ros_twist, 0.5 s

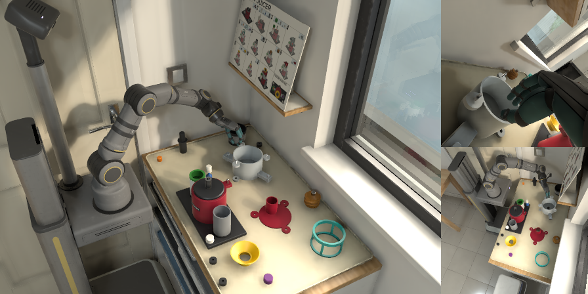R 573 9 131, 14 -25 -96, 48 -83 28, 18, tips 13 24 105, 18 55 105, 4 54 105. Base. Camera -82 -1178 1177, 35 70 -62, 90 -45 0

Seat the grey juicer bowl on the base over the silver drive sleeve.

twist: {linear: {x: -0.001, y: -0.002, z: -0.085}, angular: {x: -0.01, y: -0.01, z: 0.00}}
gripper: {position: 0.018}
thumb: {thumb_x: 0.000, thumb_y: 0.000, thumb_z: 0.000}
index: {index_x: 0.000, index_y: 0.000, index_z: 0.000}
middle: {middle_x: 0.000, middle_y: 0.000, middle_z: 0.000}
cmd_vel: {linear: {x: 0.000, y: 0.000}, angular: {z: 0.000}}
